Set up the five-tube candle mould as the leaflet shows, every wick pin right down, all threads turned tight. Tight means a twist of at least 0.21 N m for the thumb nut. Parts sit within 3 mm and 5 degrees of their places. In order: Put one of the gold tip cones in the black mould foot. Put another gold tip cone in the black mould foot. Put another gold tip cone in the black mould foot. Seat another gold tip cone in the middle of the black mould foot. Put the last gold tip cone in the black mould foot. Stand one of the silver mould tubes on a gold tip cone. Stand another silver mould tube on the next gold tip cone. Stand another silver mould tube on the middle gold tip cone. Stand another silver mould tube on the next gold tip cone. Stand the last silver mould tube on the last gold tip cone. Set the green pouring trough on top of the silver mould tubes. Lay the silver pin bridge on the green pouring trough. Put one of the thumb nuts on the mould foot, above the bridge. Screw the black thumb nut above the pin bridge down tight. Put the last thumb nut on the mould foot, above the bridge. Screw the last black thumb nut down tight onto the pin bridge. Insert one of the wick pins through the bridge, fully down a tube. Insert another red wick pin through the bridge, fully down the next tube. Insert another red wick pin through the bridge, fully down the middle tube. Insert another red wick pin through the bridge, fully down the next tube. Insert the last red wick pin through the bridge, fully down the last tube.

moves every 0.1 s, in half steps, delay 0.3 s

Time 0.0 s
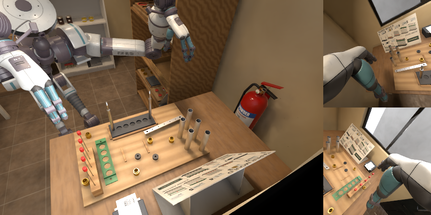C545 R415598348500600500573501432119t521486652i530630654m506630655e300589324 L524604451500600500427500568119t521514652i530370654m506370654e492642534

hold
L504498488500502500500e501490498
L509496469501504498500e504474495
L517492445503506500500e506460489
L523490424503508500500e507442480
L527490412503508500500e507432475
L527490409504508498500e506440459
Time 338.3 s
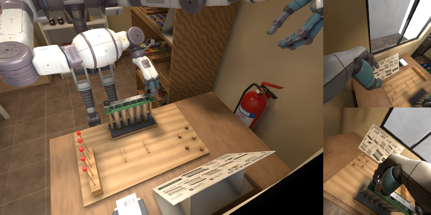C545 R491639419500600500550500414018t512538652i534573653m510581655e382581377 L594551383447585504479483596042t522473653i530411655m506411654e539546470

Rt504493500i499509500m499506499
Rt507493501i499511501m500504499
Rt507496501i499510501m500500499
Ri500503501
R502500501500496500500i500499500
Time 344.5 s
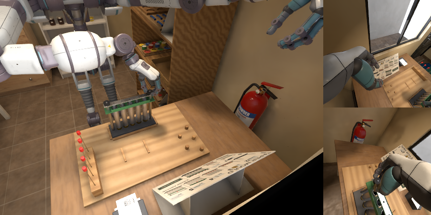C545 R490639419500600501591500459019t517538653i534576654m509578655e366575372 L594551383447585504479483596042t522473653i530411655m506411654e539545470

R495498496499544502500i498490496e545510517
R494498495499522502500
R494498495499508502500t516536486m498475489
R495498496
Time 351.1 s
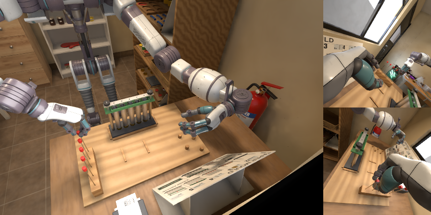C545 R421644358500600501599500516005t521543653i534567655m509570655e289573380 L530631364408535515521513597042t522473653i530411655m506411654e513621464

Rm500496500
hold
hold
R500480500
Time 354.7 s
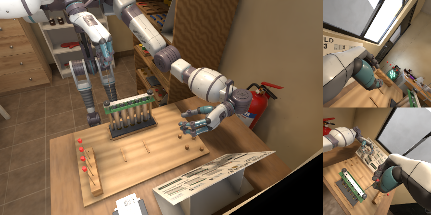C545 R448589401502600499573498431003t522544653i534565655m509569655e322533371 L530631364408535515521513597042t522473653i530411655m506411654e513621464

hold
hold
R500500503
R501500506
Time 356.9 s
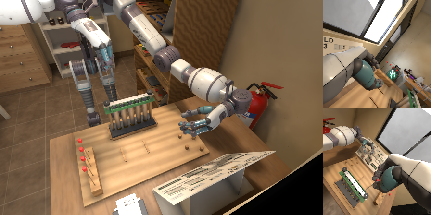C545 R447594402503600498573496431003t522544653i534565655m509569655e322536371 L530631364408535515521513597042t522473653i530411655m506411654e513621464

R503586492503500502500e508550493
R504590495e508554493 L500502500
R501590498t499506498e506554495
R499586502500500500500e505554496
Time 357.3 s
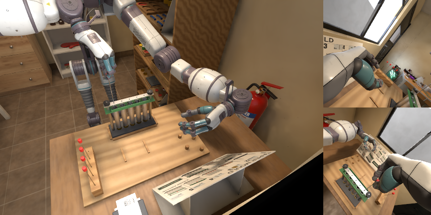C545 R448605401502600500573498431003t522544653i534565655m509569655e323542370 L530631364408535515521513597042t522473653i530411655m506411654e513621464

R499574502t500507498i499498499e504548498
R500562500t500505498e503540500
R500550500t500504499e502532501
R500542500i500499500e500526500
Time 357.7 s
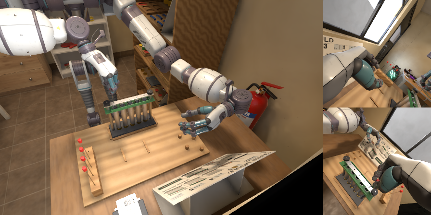C545 R448624401501600501573500431002t521544653i534565655m509569655e325554368 L530631364408535515521513597042t522473653i530411655m506411654e513621464

R500536500
R500530500
R500518500
hold
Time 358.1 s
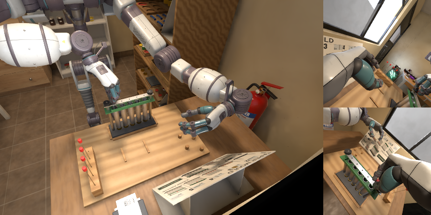C545 R448636401501600501573500431003t522544653i534565655m508569655e326561368 L530631364408535515521513597042t522473653i530411655m506411654e513621464

Rt499506498
hold
Rt500505499m500497499
Rt500501500m500499500
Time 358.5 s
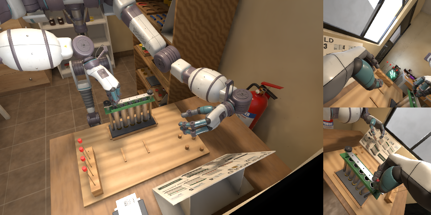C545 R448639401502600501573499431003t522544653i534565655m508569655e326564369 L530631364408535515521513597042t522473653i530411655m506411654e513621464

Rt500499500i500501500m500501500
hold
Rt500499500i500502500m500502500
Rt500499500i500502500
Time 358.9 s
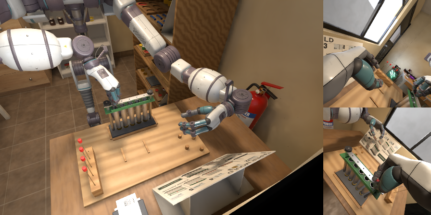C545 R448639401502600501573499431003t521543653i534565655m508569655e326564368 L530632364408535515521513597042t522473653i530411655m506411654e513621464

Rt500497500i500504500m500504500
Rt500494500i501511500m500509500
Rt500494500i500515500m500511500
Rt500497500i500517500m501510500
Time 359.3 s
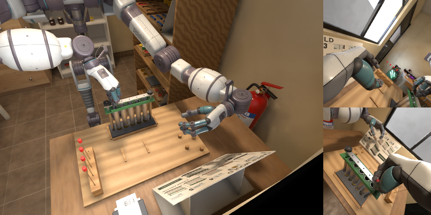C545 R448639401502600501573499431005t521542653i534566654m508570654e326564368 L530632364408535515521513597042t522473653i530411655m506411654e513621464

Ri500513500m501502500
Rt500502500i500508501m500498500
Ri500500501
Ri500494501m500498500
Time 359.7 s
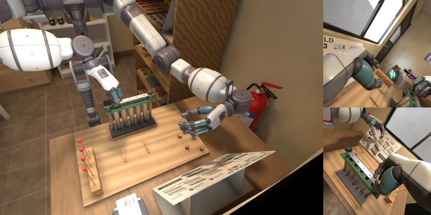C545 R448640401502600501573499431023t521536653i533578653m509581654e326564368 L529631364408535515521513597042t522473653i530411655m506411654e513621464

Ri500493500
hold
R500498500t500498500i500500499m500502500
R500482500500498500500i500501500
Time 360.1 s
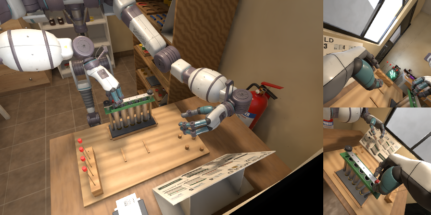C545 R448640401501600501573500431023t521538653i534583655m509579654e326564368 L530631364408535515521513597042t522473653i530411655m506411654e513621464

R497462498500494500500
R491450486500488500500e470458502
R484448468500480500500
R474454445502474501500i500499500
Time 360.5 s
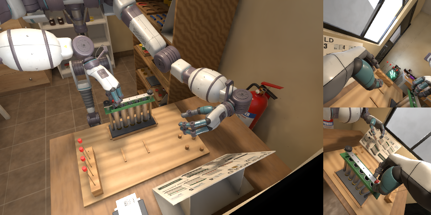C545 R448638401501600501573500431023t521537653i534580654m509580654e326563368 L530632364408535515521513597042t522473653i530411655m506411654e513621464

R464464425502470501500
R460474411503470500500
R461480407501470498500e423474524
R463488404500470500500
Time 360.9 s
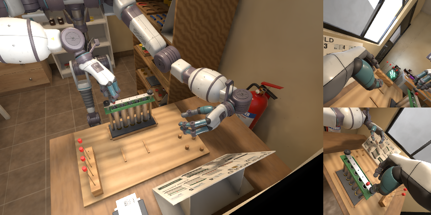C545 R445628394501600501581500442024t521536653i534581655m509580654e316555370 L530631364408535515521513597042t522473653i530411655m506411654e513621464

R465496405500468500500
R467510409502466501500
R468520413500466500500
R471532420500466500500
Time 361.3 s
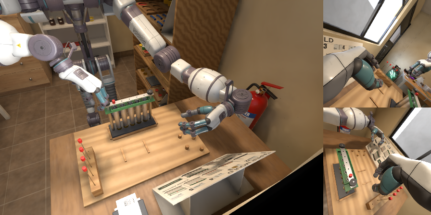C545 R437623375501600501592500462024t521536653i534580655m509580654e300549375 L529631364408535515521513597042t522473653i530411655m506411654e513621464

R472544428500466500500
R476548439500466500500
R479544449500466500500
R485536463497470500500
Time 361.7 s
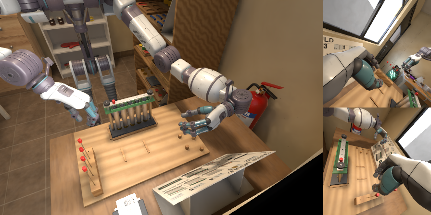C545 R431627357501600502599500486024t521536653i534580655m509580654e295552376 L530631364408535515521513597042t522473653i530411655m506411654e513621464

R490526477497478500500
R496512492499488502500e510506497
R498504499e505496496
R502500501500498500500e501496498
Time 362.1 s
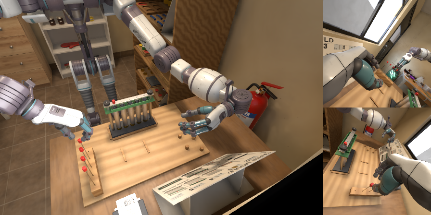C545 R426636346501600501600499510024t521536653i534580655m509580654e296561376 L530632364408535515521513597042t522473653i530411655m506411654e513621464

R500504500
hold
R499500502
R496510512500502500500
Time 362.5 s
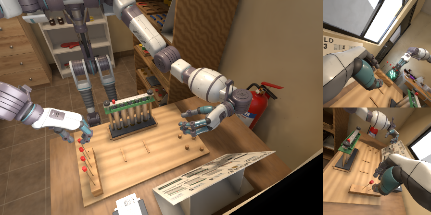C545 R426638345500600501599499516024t521536653i534580655m509580654e298562375 L530632364408535515521513597042t522473653i530411655m506411654e513621464

R493516520t500502500i500498500m500499500
R493524515t500505500i500495500m500495500
R497528508499500502500t500505500i500495500
R500520500t500505500i500495500m500495500
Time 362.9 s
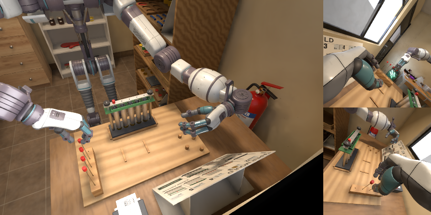C545 R425639346501600501599499515024t521536653i534580655m509580654e297562375 L530632364408535515521513597042t522473653i530411655m506411654e513621464

Rt500505500i500495500m500495500
Rt500505500i500495500m500495500
Rt500505500i500494500m500495500
Rt500505500i500494500m500495500
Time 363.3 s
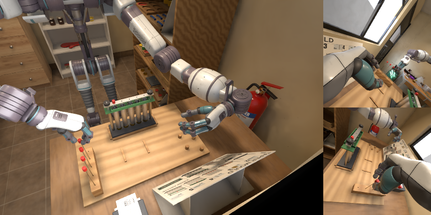C545 R424643348500600500599500515014t521541653i534575655m509575654e297564376 L529631364408535515521513597042t522473653i530411655m506411654e513621464

Rt500502499i500499499m500499499
Rt501505498i499499499m500498499
Rt501507497m500498498
Ri499497499m500497499
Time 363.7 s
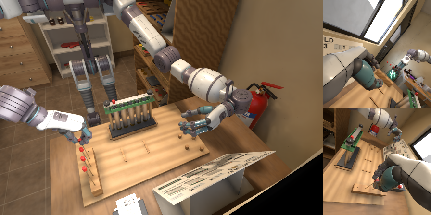C545 R425643348500600500599500515004t521545654i534569655m509571655e297564376 L530631364408535515521513597042t522473653i530411655m506411654e513621464

hold
hold
R500480500
R500460500
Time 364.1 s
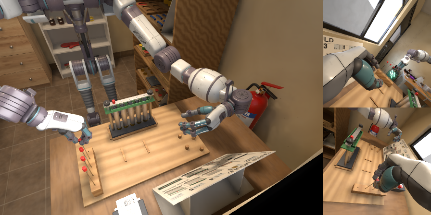C545 R425644348500600501599500515004t522546653i534570655m509571654e297564376 L530632364408535515521513597042t522473653i530411655m506411654e513621464

R500442500e493470502
R499442502e494468501
R500444500e496474502
R502450501e496480502
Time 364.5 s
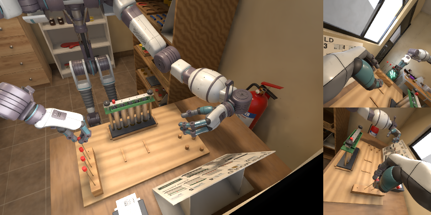C545 R425639348500600500599500515003t522546653i534569655m509570654e296562376 L530631364408535515521513597042t522473653i530411655m506411654e513621464

R508450506500508500500e496474502
R517456518500514500500e500470500
R532446534500518500500e507462498
R545426547500520500500e514450498
